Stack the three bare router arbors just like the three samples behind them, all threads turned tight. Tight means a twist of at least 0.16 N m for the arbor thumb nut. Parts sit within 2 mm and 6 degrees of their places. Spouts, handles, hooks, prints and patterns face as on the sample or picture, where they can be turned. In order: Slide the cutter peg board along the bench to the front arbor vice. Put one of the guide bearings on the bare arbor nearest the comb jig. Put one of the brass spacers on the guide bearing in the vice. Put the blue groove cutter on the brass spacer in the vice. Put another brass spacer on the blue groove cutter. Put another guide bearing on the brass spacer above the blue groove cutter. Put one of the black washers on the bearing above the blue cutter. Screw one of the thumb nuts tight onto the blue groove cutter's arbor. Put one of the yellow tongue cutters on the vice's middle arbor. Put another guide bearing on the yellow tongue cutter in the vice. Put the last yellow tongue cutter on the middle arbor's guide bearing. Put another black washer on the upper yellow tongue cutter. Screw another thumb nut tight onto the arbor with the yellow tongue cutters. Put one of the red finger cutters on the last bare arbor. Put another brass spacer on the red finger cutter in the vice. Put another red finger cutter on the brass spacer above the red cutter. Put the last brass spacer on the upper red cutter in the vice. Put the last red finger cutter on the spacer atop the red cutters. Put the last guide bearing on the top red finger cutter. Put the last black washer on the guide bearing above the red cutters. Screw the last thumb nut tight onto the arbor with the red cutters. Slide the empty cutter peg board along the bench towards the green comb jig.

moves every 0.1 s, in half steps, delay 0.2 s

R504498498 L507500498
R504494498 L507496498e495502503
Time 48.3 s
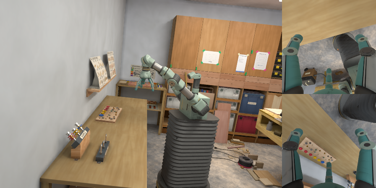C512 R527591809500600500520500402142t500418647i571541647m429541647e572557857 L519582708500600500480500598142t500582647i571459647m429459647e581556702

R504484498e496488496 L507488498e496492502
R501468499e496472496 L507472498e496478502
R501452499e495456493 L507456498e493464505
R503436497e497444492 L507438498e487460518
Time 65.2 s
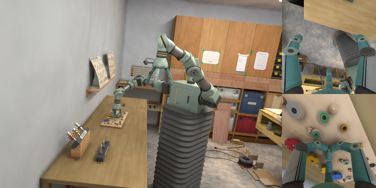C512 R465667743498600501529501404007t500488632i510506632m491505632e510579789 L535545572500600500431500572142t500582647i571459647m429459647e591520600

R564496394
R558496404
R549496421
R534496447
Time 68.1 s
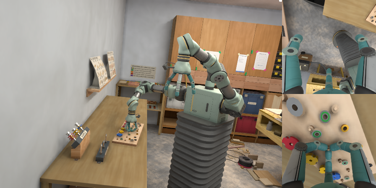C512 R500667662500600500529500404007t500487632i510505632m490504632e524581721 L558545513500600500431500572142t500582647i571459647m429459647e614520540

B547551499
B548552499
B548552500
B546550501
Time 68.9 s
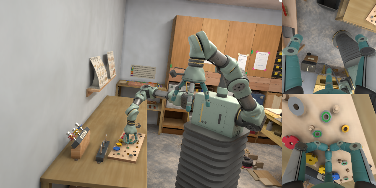C512 R501667609500600501528500404007t500487632i510505632m490504632e526581667 L558545460500600500431500572142t500582647i571459647m429459647e614520486

B520521500
B512513500
hold
Ri481487479
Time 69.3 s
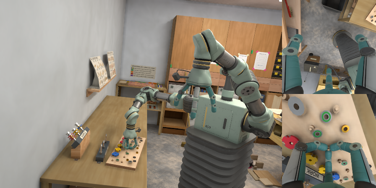C512 R501667594500600501528500404007t500487632i510505632m490504632e526581655 L558545445500600500431500572142t500582647i571459647m429459647e614519473

hold
hold
hold
hold
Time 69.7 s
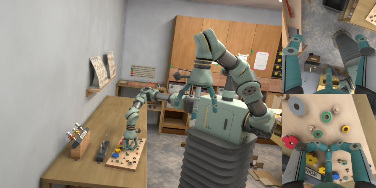C512 R501667594500600500529500404007t500488632i510506632m490504632e526581654 L558544446500600500431500572142t500582647i571459647m429459647e614519473

hold
hold
hold
Rt500512492i486489486m515492487
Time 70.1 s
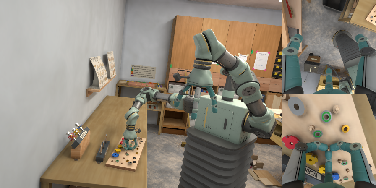C512 R501667593500600500529500404007t500488632i510506632m490504632e526581654 L558545445500600500431500572142t500582647i571459647m429459647e614520473

Rt500503498i495496497m505497497
Rt500499500i501500500m499500500
Rt500497500i502501500m498501500
Rt500496500i503502500m497502500
Rt500496500i504502500m496503500
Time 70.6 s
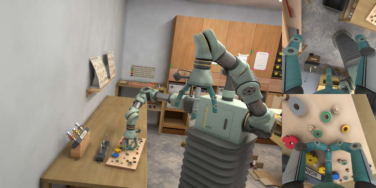C512 R501667593500600500529500404011t500485632i511506632m489505633e526581654 L558545445500600500431500572142t500582647i571459647m429459647e614520473

Rt500494500i506504500m494505500
Rt500497500
Rm495504500
Rm498502500
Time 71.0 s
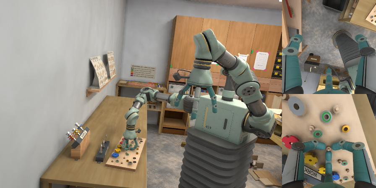C512 R501667594500600500529500404022t500480632i516509632m484508632e526581654 L558545445500600500431500572142t500582647i571459647m429459647e614520473

R503492500
R503474500
R503452500500504500500
R503430500500514500500
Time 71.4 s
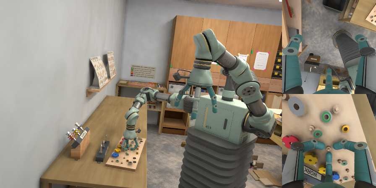C512 R501665593500600500529500404025t500480632i517510632m482510632e526581654 L558545445500600500431500572142t500582647i571459647m429459647e614520473

R503418500500526500500
R503414497500538500500
R502412494500544500500
R501412493500548500500
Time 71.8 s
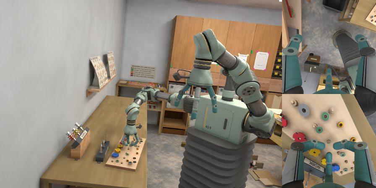C512 R501654593500600500515500401025t500480632i517510632m482510632e528579656 L558545445500600500431500572142t500582647i571459647m429459647e614520473

R499412492500548500500
R499412489500548500500
R501412487500548500500
R500412484500548500500
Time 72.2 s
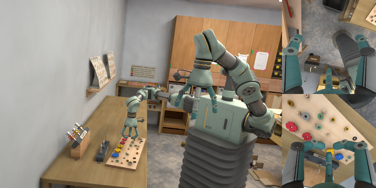C512 R500642592500600500493500400025t500480632i517510632m482510632e528578657 L558545445500600500431500572142t500582647i571459647m429459647e614520473

R500412484500548500500
R500412484500548500500
R500412484500548500500
R500412484500546500500
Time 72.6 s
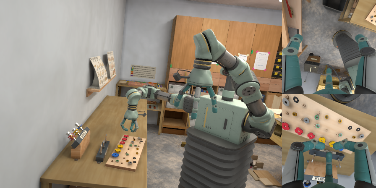C512 R500629590500600500467500405025t500480632i517510632m482510632e527577655 L558545445500600500431500572142t500582647i571459647m429459647e614520473

R499414486500546500500
R501422487500542500500
R502434489500536500500
R504456493500524500500
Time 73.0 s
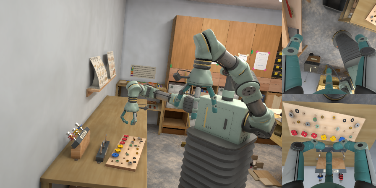C512 R499615587500600499443500418025t500480632i517510632m482510632e524575651 L558545445500600500431500572142t500582647i571459647m429459647e614520473

hold
R503488500
hold
hold
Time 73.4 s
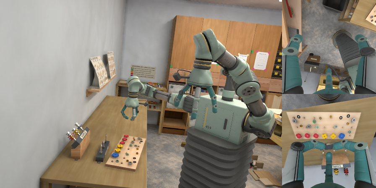C512 R499611587500600499437500423025t500480632i517510632m482510632e522574650 L558545445500600500431500572142t500582647i571459647m429459647e614520473

hold
R499510486501488501500
R493522472501474501500
R489534458501462501500
R486538453500454500500e476500460
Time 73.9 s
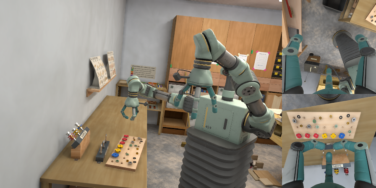C512 R499611586500600500438500421025t500480632i517510632m482510632e522574649 L558545445500600500431500572142t500582647i571459647m429459647e614520473

R486542450500452500500e475500462
R486542450500450500500
R486542450500450500500
R486542450500450500500
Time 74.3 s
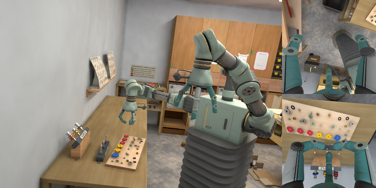C512 R496618578500600500462500408025t500480632i517510632m482510632e518574643 L558545445500600500431500572142t500582647i571459647m429459647e614520473

R484542449500450500500
R484542449500450500500
R484544449500450500500
R486544450499450501500
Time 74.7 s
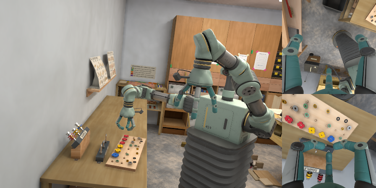C512 R493625571500600500485501401025t500480632i517510632m482510632e514575636 L558545445500600500431500572142t500582647i571459647m429459647e614519473

R487544451499450501500
R487546451499450501500
R487548454500450500500
R487550457500452500500
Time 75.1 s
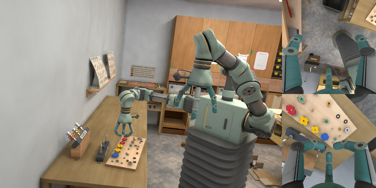C512 R490632563500600500512500401025t500480632i517510632m482510632e511577629 L558545445500600500431500572142t500582647i571459647m429459647e614519473

R489552461500452500500
R489554464499450501500
R492558469499450501500
R494562473499450501500
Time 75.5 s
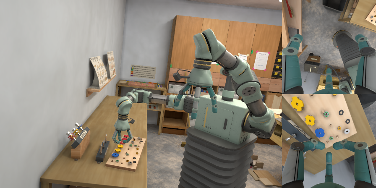C512 R487641556500600501540500408025t500480632i517510632m482510632e508580623 L558545445500600500431500572142t500582647i571459647m429459647e615519473

R497564479500450500500
R498564485500452500500
R499562489500454500500
R500556494500460500500
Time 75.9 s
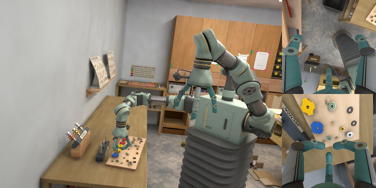C512 R486650552500600500561500421025t500480632i517510632m482510632e507584619 L558545445500600500431500572142t500582647i571459647m429459647e615519473

R503538497499470501500
hold
hold
hold
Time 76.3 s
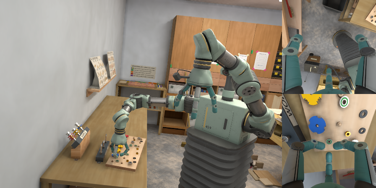C512 R486659551500600500576500435025t500480632i517510632m482510632e507587617 L558545445500600500431500572142t500582647i571459647m429459647e615519473

hold
R501510501e498500493
R503524503 L507502501
R503536503
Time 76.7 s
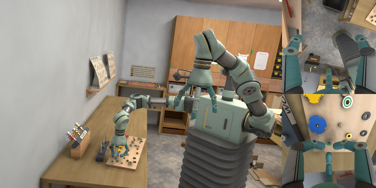C512 R486660551500600500577500436025t500480632i517510632m482510632e507587618 L558545445500600500431500572142t500582647i571459647m429459647e615519473

R504538501
R503532500
R503522500
R503510500
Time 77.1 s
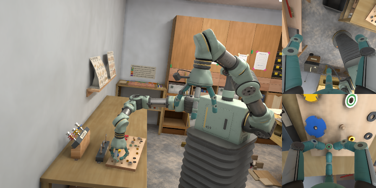C512 R486666551500600500577500436025t500480632i517510632m482510632e507589617 L558545445500600500431500572142t500582647i571459647m429459647e614520473

hold
Ri500500501m500500501
hold
Rt500499501
Ri500500501m501500501
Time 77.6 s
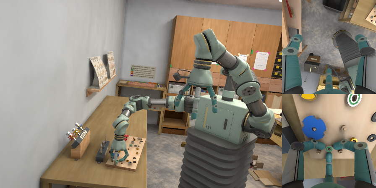C512 R486667551500600500577500436024t500480632i517510632m483510632e507590617 L558545445500600500431500572142t500582647i571459647m429459647e614520473

Rt500504501i497498501m503498501
Ri496498500m504498500
Rt500505500i496498500m504498500
Rt500504500i496497500m505497500
Rt500501498i497498498m503498498
Rt500504497i492495495m507496495
Rt500508494i488493491m512493491
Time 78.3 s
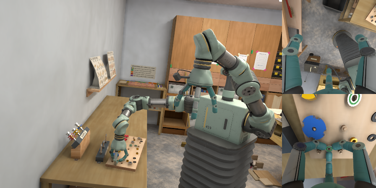C512 R486667551500600500577500436016t500484633i514508633m486508633e507590617 L558545445500600500431500572142t500582647i571459647m429459647e614520473

Rt500509494i488493491m512493491
hold
hold
R504498501
R504488501
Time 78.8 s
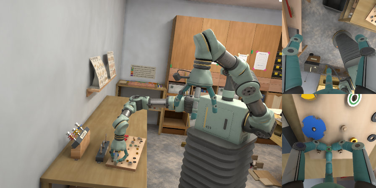C512 R486667551500600500577500436015t500484632i513508632m487507632e507590617 L558545445500600500431500572142t500582647i571459647m429459647e614520473

R504474501
R500442503500504500500
R498412509500510500500
R488390529500516500500
R478386552500520500500
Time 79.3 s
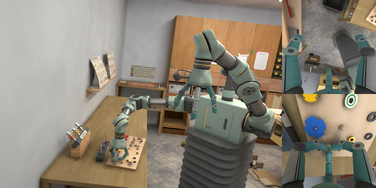C512 R486661552500600500576500435015t500484632i513508632m487507632e507587618 L558545445500600500431500572142t500582647i571459647m429459647e614520473

R462400582500522500500
R451422604500522500500
R442446620500524500500
R438464627500524500500
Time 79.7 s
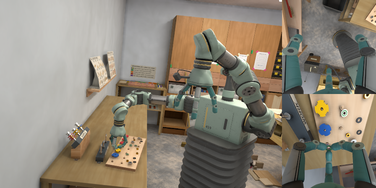C512 R479644564500600500567500426015t500484632i513508632m487507632e510580627 L558545445500600500431500572142t500582647i571459647m429459647e614520473

R437478631503524500500
R436488633501524501500
R436492633501524501500
R438496630500524500500
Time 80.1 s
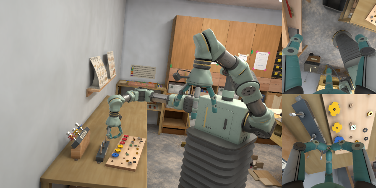C512 R469641585500600500557500418015t500484632i513508632m487507632e515579638 L558545445500600500431500572142t500582647i571459647m429459647e614520473

R448502609500520500500
R463506584501514501500
R479506551501508501500
R490502526
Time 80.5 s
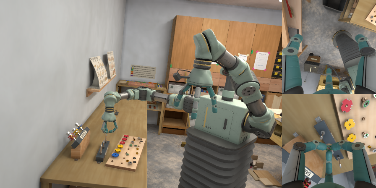C512 R462642600500600500549500413015t500484632i513508632m487507632e518579644 L558545445500600500431500572142t500582647i571459647m429459647e614520473

hold
hold
hold
Ri489492491m511494492
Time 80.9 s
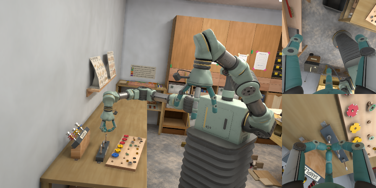C512 R460642604500600500547500412015t500484632i513508632m487507632e518579644 L558545445500600500431500572142t500582647i571459647m429459647e614520473

R503498500
R504502498
R503506497
R504508496
R504510496
R504510496
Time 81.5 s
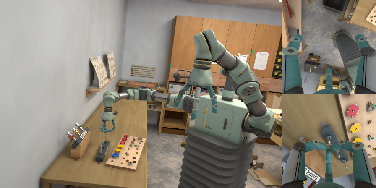C512 R460643603500600500547500412015t500484632i513508632m487507631e518579644 L558545445500600500431500572142t500582647i571459647m429459647e614520473

R503510497
R504510498
R503512500
R504512501
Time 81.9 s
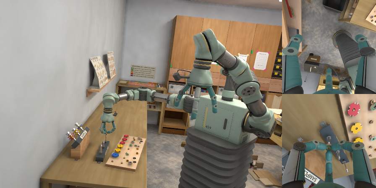C512 R460646603500600500547500412015t500484632i513508632m487507631e518580644 L558545445500600500431500572142t500582647i571459647m429459647e614520473

R503512500
R503510500
R503512500
R503512500
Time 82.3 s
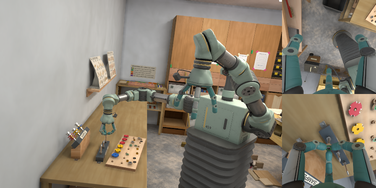C512 R460648603500600500547500412015t500484632i513508632m487507631e518580643 L558545445500600500431500572142t500582647i571459647m429459647e614520473

R503512500
R503510500
R503510500
R503512500
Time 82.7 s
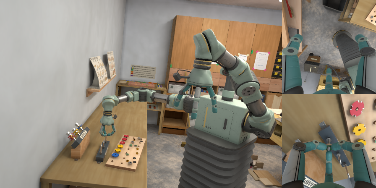C512 R460650603500600500547500412015t500484632i513508632m487507631e518581643 L558545445500600500431500572142t500582647i571459647m429459647e614520473

R503512500
R503512500i489491491m510494493
R503512500
R503512500
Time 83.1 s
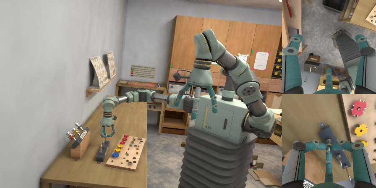C512 R460652603500600500547500412015t500484632i513508632m487507631e518581643 L558545445500600500431500572142t500582647i571459647m429459647e614520473

R503512500
R503512500
R503512500
R503510500
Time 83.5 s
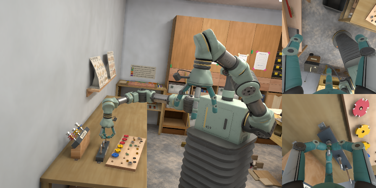C512 R460655603500600500547500412015t500484632i513507632m487507631e518582642 L558545445500600500431500572142t500582647i571459647m429459647e614520473

R503510500
R503510500
R503512500
hold
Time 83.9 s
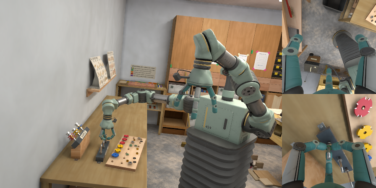C512 R460657603500600500547500412015t500484632i513507632m487507631e517583642 L558545445500600500431500572142t500582647i571459647m429459647e614520473

hold
hold
hold
hold
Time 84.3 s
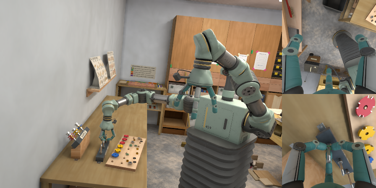C512 R460658603500600500547500412015t500484632i513507632m487507631e517583642 L558545445500600500431500572142t500582647i571459647m429459647e614520473

Rt500505497i494495496m505497497
Rt500500501i499500500m501500500
Rt500498500i501501500m499501500
Rt500497500i503501500m497501500
Rt500495500i504502500m496502500
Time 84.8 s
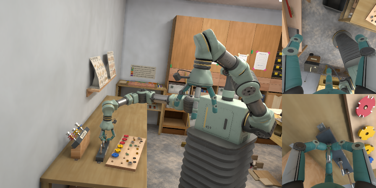C512 R460658603500600500547500412015t500484632i514508632m487507632e517583642 L558545445500600500431500572142t500582647i571459647m429459647e614520473

Rm496502500
hold
Ri502501500
R504484501m498501501
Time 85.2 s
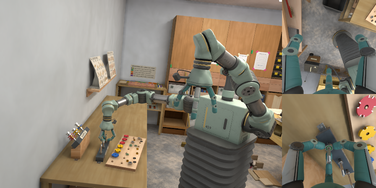C512 R460659603500600500547500412024t500479632i517509632m483509632e517583642 L558545445500600500431500572142t500582647i571459647m429459647e614520473

R504464501
R503438500i500501501m499501501
R503418500
R515414498500498500500
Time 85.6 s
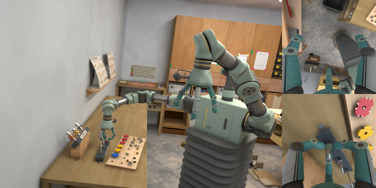C512 R460654603500600500547500412026t500479632i518510632m482510632e518582643 L558545445500600500431500572142t500582647i571459647m429459647e614520473

R535426496500496500500
R566446495500492500500
R597468493500488500500
R621482490500484500500
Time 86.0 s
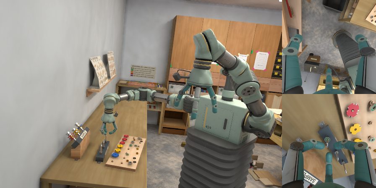C512 R464644602500600500549500413026t500479632i518511633m482511633e520579646 L558545445500600500431500572142t500582647i571459647m429459647e614520473

R637492488500482500500
R642498487500482500500
R645504487499482499500
R644514489500482497500
